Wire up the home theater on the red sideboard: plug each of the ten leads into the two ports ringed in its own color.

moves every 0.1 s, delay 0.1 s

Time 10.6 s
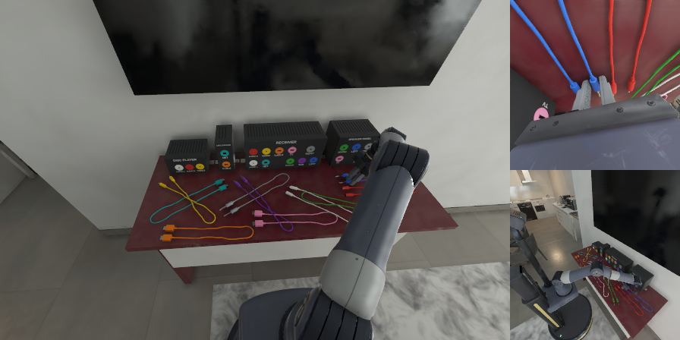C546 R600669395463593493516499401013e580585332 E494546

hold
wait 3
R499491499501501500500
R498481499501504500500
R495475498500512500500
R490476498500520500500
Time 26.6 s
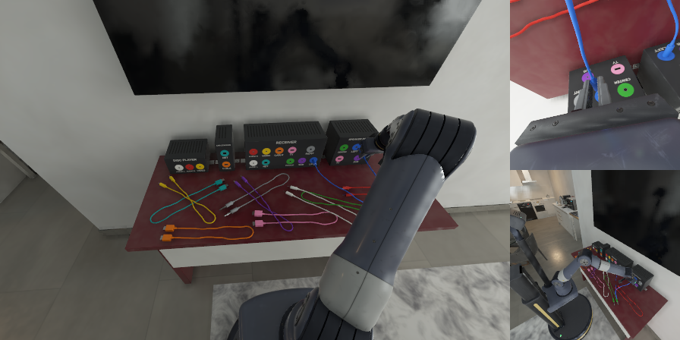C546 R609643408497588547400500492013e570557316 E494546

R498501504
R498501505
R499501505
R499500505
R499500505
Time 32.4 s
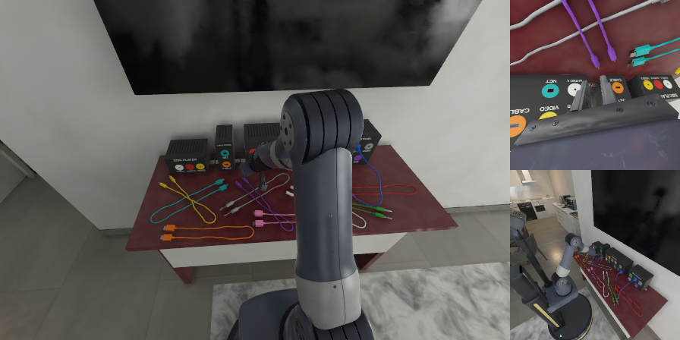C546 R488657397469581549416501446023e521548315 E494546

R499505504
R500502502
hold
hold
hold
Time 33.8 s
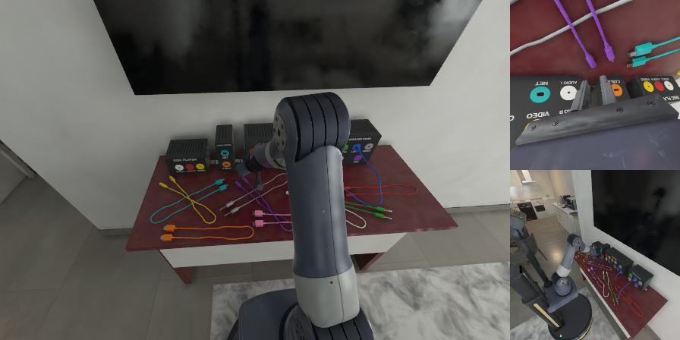C546 R487660398467581548417500444023e521550317 E494546

R502518496500497500500
R502518497500498500500
R502516498
R501512499
R501508499
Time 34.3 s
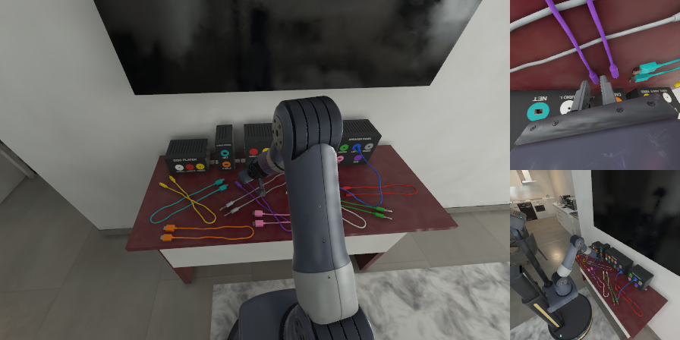C546 R488668397465581547420500441023e521554322 E494546

R501504499
hold
hold
R501502499500500500477
hold
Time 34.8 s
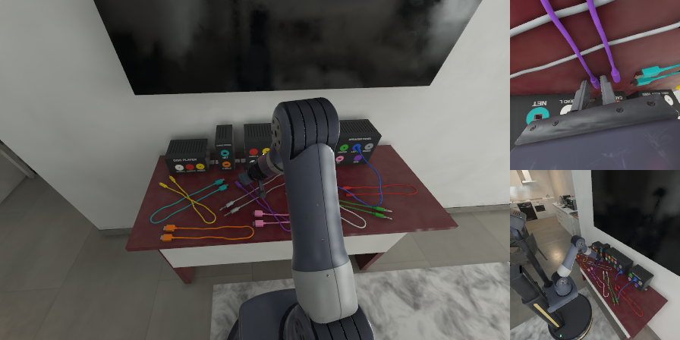C546 R488669397465581547420500441022e521554322 E494546

R501502499
hold
hold
hold
R503492496
R505482493
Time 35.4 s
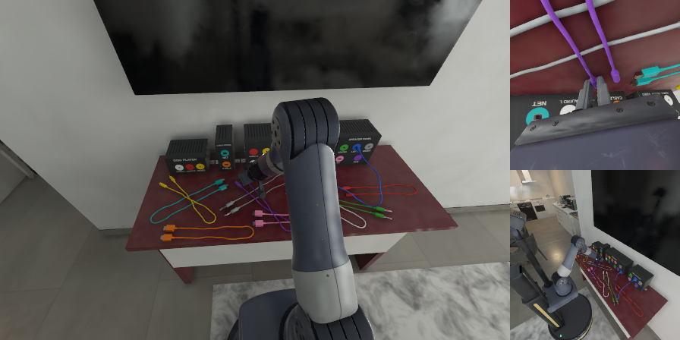C546 R488669397465581547420500441011e521553321 E494546

R507478489497501498500
R509480485493501495500
R510481483491501494500
R515476477491503494500
R522467468492504494500
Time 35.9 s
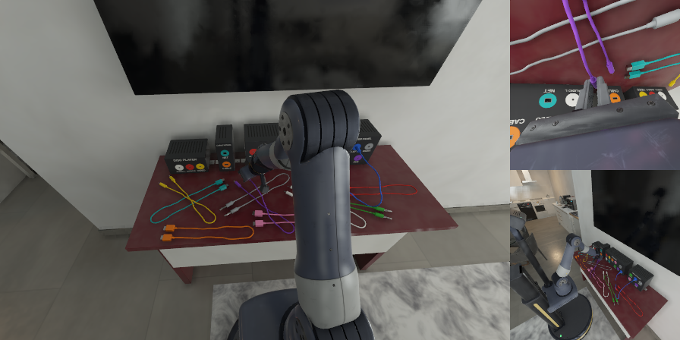C546 R492657390472588539419500442011e524544309 E494546

R528461463495505496500
R532461462497505498500
R538466465499505500500
R545471471500506500500
R553476478500506500500
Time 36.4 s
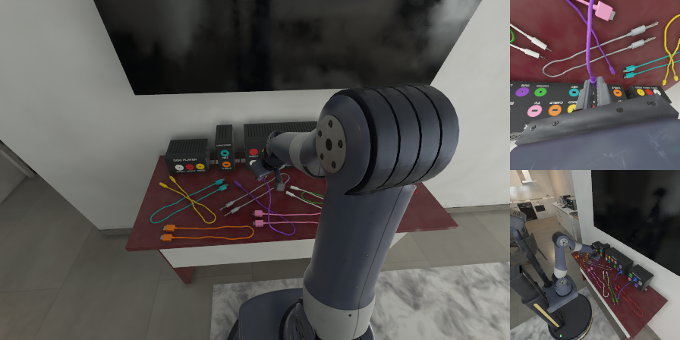C546 R510637371480591536413500450011e533533282 E494546

R558482484499506500500
R563488490499507500500
R564492495500507499500
R565495499500507499500
R564499502500507500500
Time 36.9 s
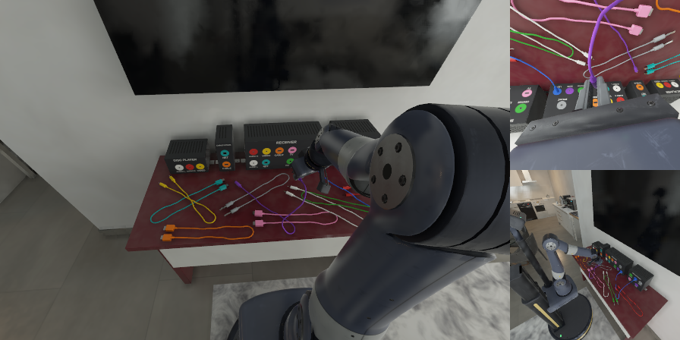C546 R542629365484591538408500461011e538531274 E494546

R564502505500507500500
R565503506500507499500
R564505509500507499500
R563508512501507500500
R562512515501506500500
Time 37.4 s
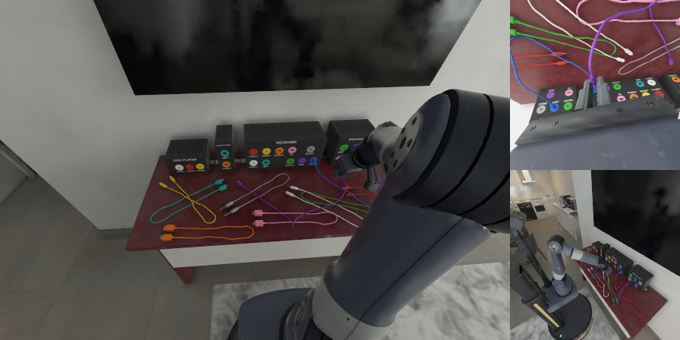C546 R576629368489591539404500473011e549534285 E494546

R560515519500506499500
R556521525500506499500
R548527530501506500500
R539533536501506500500
R530538541501506499500
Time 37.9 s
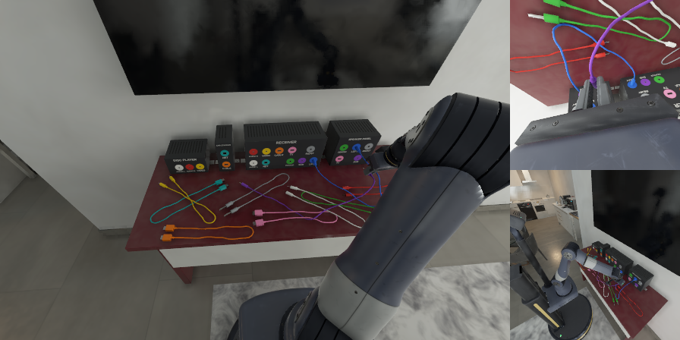C546 R605640381493591540401499484011e567547303 E494546

R523539545507505500500
R519536546516504501500
R515528544517503501500
R508519540511502500500
R501509530506501500500
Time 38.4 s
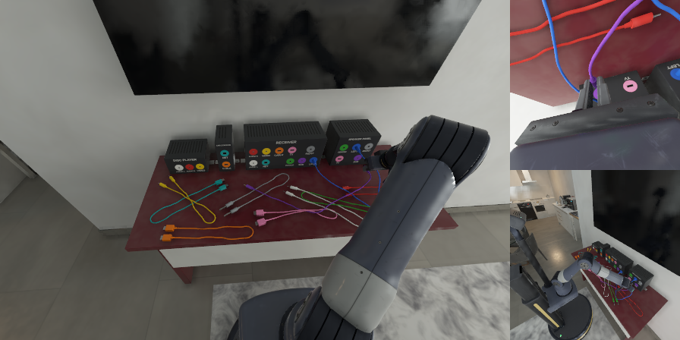C546 R616657405495583556400500492011e578564318 E494546

R498504519503501500500
R499501510
R500501505
R500501502
hold
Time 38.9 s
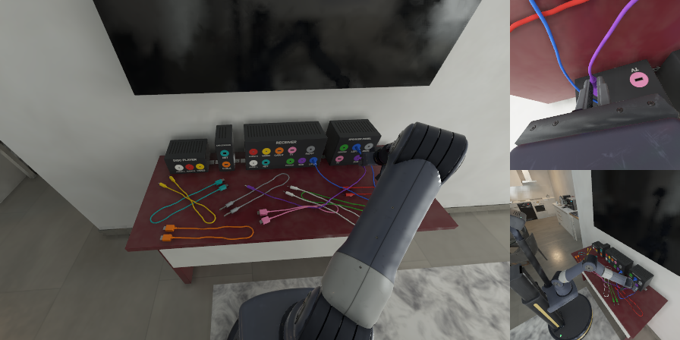C546 R616659413496581559400500493011e578567321 E494546

R499500500
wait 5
R499500500
hold
hold
R499500499
R499500500
R499500502
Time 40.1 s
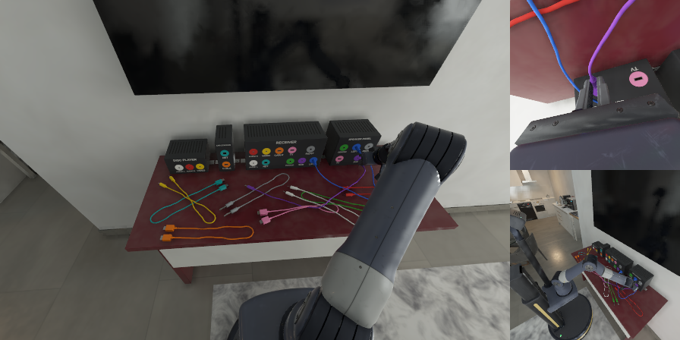C546 R616659413496581559400500493011e578567321 E494546

R499501504
R499501505
R499501505
R499501504
R499500505
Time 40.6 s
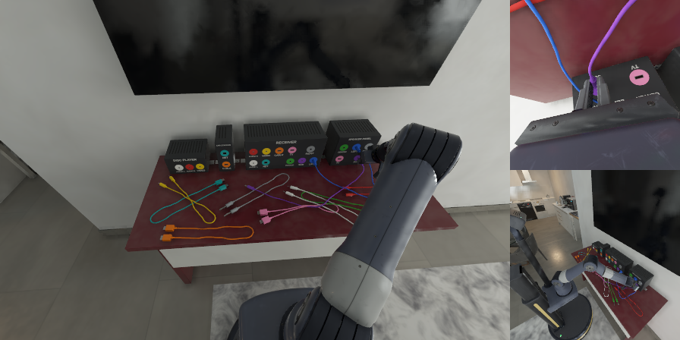C546 R616659416496581558400500493011e578568323 E494546

R499499506
R499499506
R499499507
R498499508
R498499509
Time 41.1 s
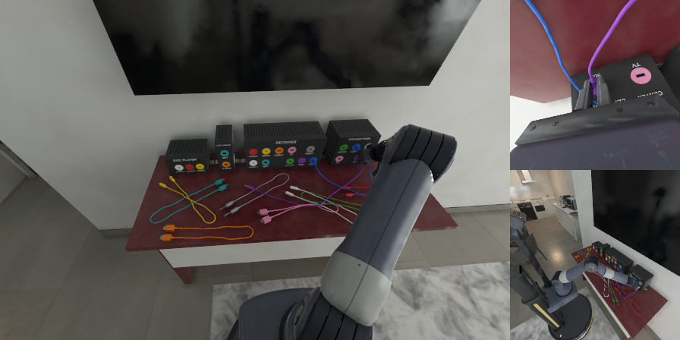C546 R616659418496582558400500493011e578570324 E494546

R498499510
R498499510
R498499510
hold
hold
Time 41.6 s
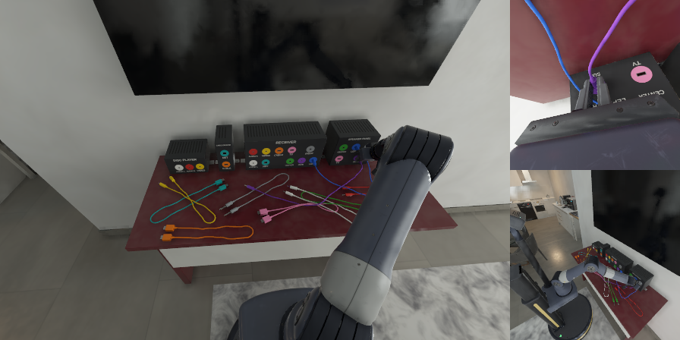C546 R615659419496582557400500493011e578571325 E494546

R499499503
R499499498
R499499497
hold
hold
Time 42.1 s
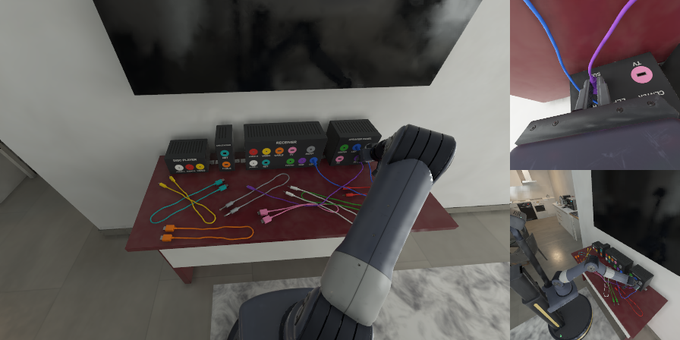C546 R616659418496581559400500493011e577570324 E494546

R499500499500500500500
hold
hold
hold
R500500499
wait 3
R500500499500500500511
hold
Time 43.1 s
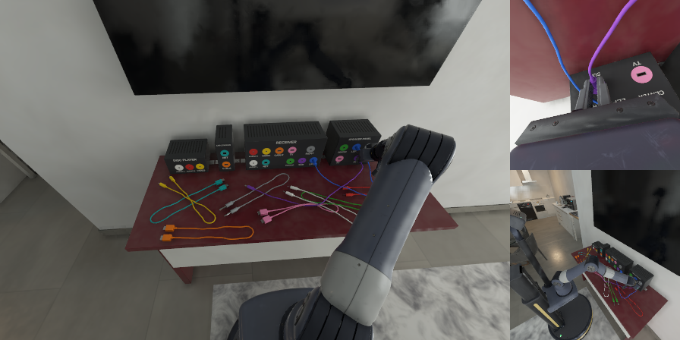C546 R616659418496581559400500493017e578570324 E494546

R499500499
hold
R499498498
R499490492
R500479484
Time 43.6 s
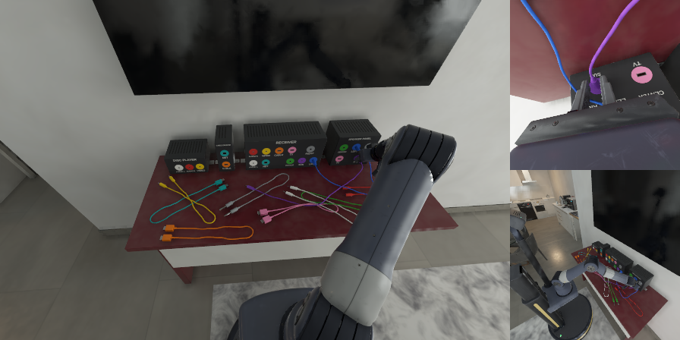C546 R616658417496581558400500493021e577569323 E494546

R500467477
R499460470499499500500
R498458465495496499500
R494460461490493499500
R478478458487491499500
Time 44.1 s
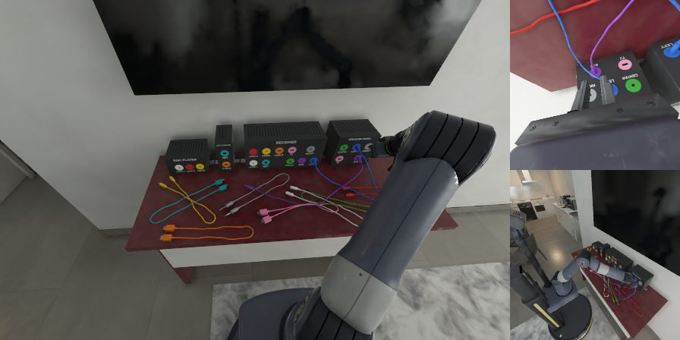C546 R615638401494585553401501487022e572553310 E494546

R463496459486490498500
R450505467491488498500
R444509476496486499500
R441511483498486500500
R440511487499485501500
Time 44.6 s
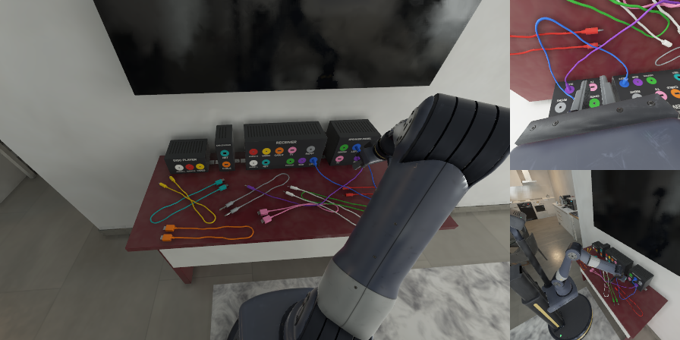C546 R589639385487591538406501465022e559543301 E494546

R440510490500485501500
R440510492500485500500
R439510493500484500500
R440510495500484501500
R440510495500485501500
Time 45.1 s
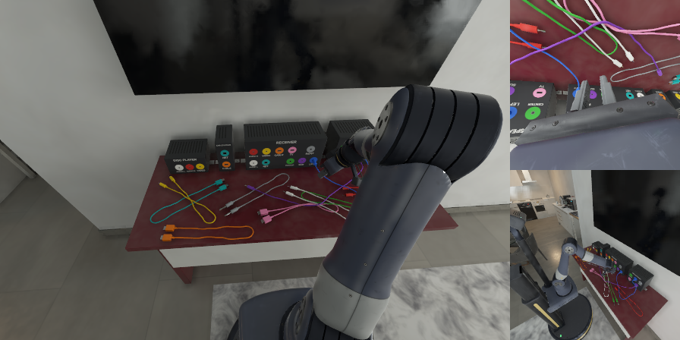C546 R556644381476591533420500440022e548539300 E494546

R441510495500485500500
R440510496500485500500
R441510497500486501500
R440510499499486500500
R441510501499487499500
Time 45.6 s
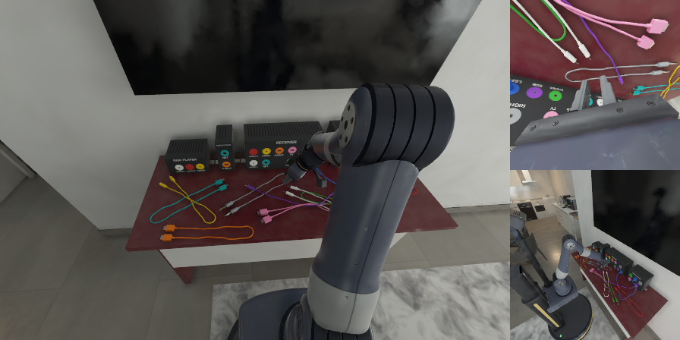C546 R523650379468592524440500420022e538540303 E494546

R442511507499489499500
R445512512499490499500
R457515514499492499500
R469516514500495500500
R483513510
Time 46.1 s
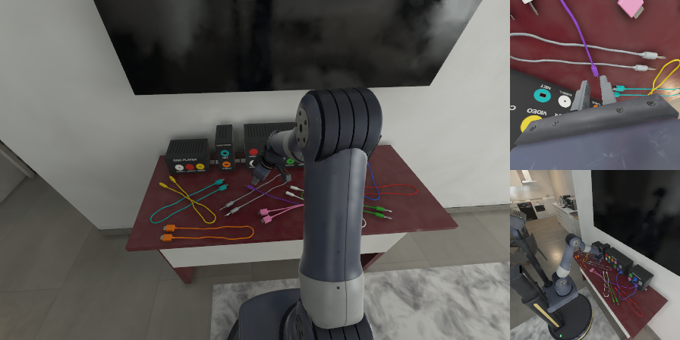C546 R497657384467593517454500411022e527547313 E494546

R492508505
R498505502
R500503501
hold
hold
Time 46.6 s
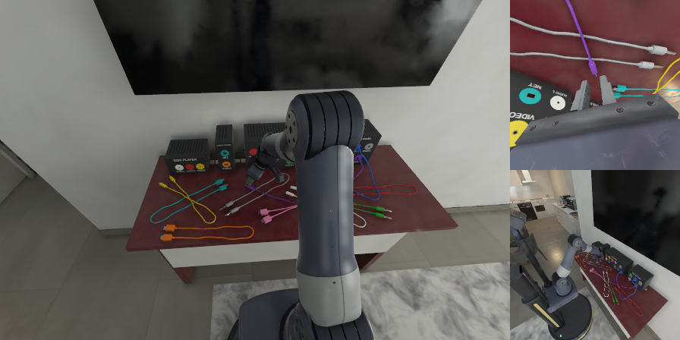C546 R494659386467593517454500411022e525548316 E494546

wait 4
R501500499
hold
hold
R501502500500500500497
R501506499500501500500
R502511499500502500500
R501516499
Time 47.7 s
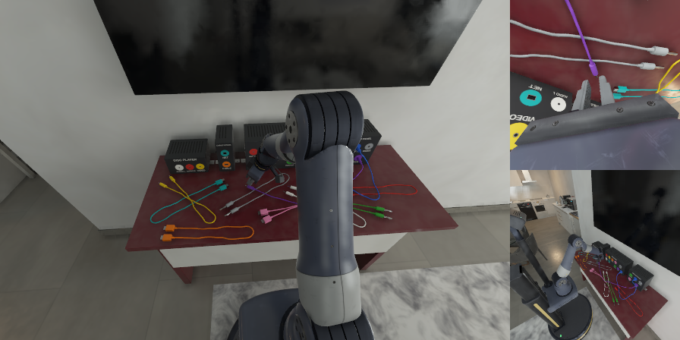C546 R495661386467593518453500412019e525549317 E494546

R501519499
R501518499
R501514499
R501510499
R501507499
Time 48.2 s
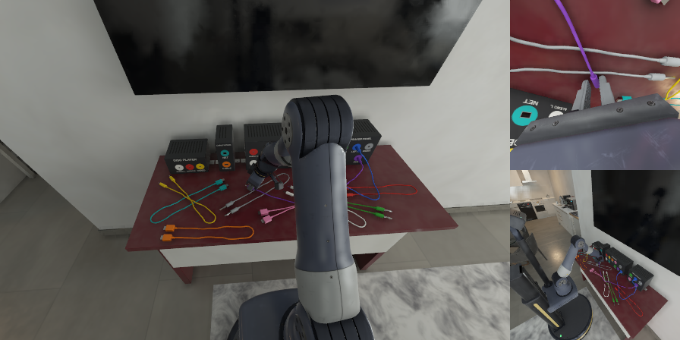C546 R495669386467593518453500412019e525553321 E494546

hold
hold
hold
R500503499500501500481
hold
R501502500
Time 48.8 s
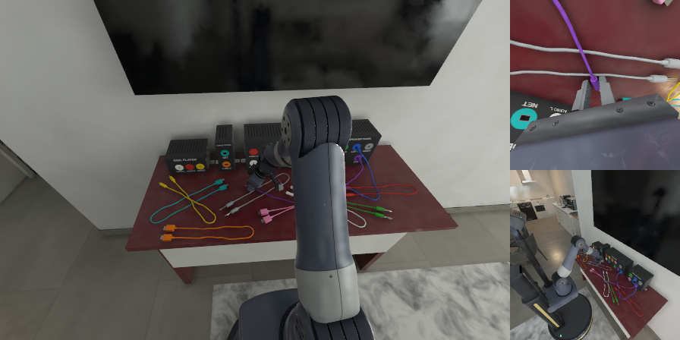C546 R495670386467593518452500412012e525553322 E494546

hold
hold
hold
R502492501
R505481501500502500500
R515471503500508500500
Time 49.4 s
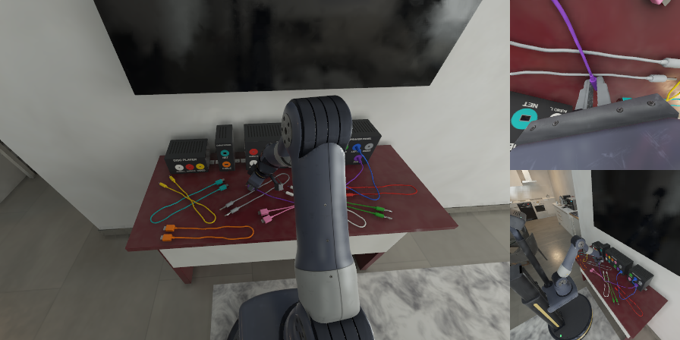C546 R495667386467593518451500413011e525551319 E494546

R528469505500514500500
R542478508500520500500
R552488510500525500500
R555495511500527500500
R555499510500528500500
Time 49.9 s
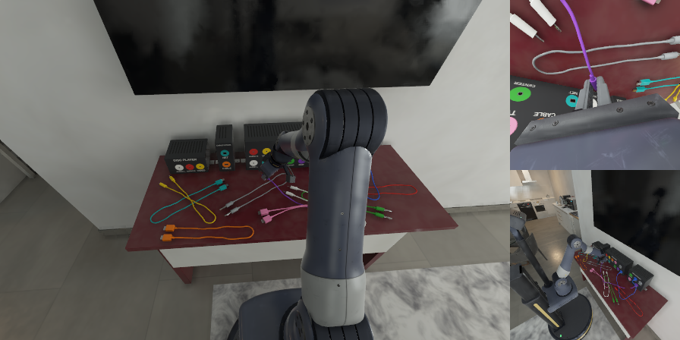C546 R516655391475593528424500435011e534545312 E494546

R555501510500528499500
R557502510500528499500
R556505511501526500500
R553507513501523500500
R535509521500516499500
